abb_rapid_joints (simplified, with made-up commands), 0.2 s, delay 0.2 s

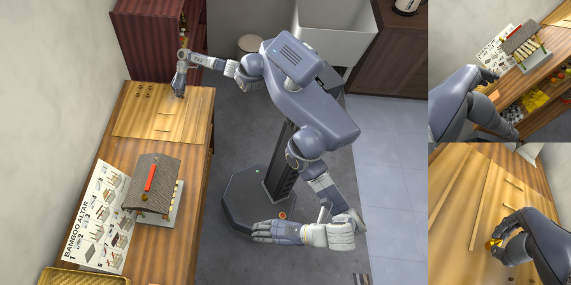R joints 95 56 -64 49 85 -90 -99, 306 -588 46, 0 1 -100, 71 70 0, 9, tips 15 35 123, 24 58 125, 6 59 125, -10 40 64, -21 40 57. L joints 100 70 -38 101 113 -104 -31, 313 408 396, 19 -15 -97, -77 60 -24, 96, tips 15 12 123, 21 -106 124, 4 -106 125, -13 -107 122, -28 -104 102. Torso joints 624. Base. Camera 590 567 1374, -21 -49 -85, -92 39 0
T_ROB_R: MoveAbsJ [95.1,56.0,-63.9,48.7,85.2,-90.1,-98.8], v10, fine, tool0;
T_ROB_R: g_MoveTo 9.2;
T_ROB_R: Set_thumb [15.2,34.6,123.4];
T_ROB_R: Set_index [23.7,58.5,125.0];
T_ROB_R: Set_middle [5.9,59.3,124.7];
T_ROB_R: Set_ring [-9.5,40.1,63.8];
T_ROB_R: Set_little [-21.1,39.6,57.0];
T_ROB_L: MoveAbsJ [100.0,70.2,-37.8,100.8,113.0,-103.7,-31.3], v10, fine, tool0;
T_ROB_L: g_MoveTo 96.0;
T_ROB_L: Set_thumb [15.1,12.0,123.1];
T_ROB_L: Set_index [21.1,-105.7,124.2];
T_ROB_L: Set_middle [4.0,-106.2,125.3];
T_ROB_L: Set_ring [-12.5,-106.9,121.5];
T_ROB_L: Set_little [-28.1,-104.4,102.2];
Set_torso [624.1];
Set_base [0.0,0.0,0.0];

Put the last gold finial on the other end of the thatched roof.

T_ROB_R: MoveAbsJ [99.1,56.7,-64.9,64.2,86.9,-92.0,-84.9], v400, fine, tool0;
T_ROB_R: g_MoveTo 0.0;
T_ROB_R: Set_thumb [15.2,37.6,122.4];
T_ROB_R: Set_index [23.1,55.3,123.8];
T_ROB_R: Set_middle [5.9,56.3,123.7];
T_ROB_R: Set_ring [-9.5,40.1,59.2];
T_ROB_R: Set_little [-21.1,40.6,54.2];
